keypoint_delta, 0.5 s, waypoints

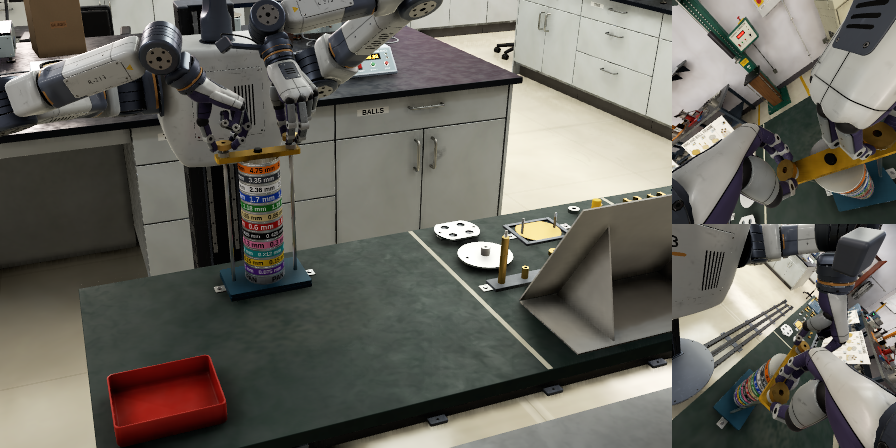R -217 484 1362, 0 100 0, 87 0 50, 23, tips 15 27 124, 24 65 125, 6 64 125, -10 43 56, -22 42 51. L -95 484 1407, 1 100 1, -52 0 86, 23, tips 14 -27 124, 24 -63 125, 6 -65 126, -10 -43 56, -22 -42 51. Base. Camera 800, 0 43 90, 100 1 0

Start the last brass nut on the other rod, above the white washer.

R500500499511500530489500469t503514496i498491498m500495498r500500500l501500500 L499500501536500486462500512t501485496i499506498m499508497r500500500l501501501 B500500500
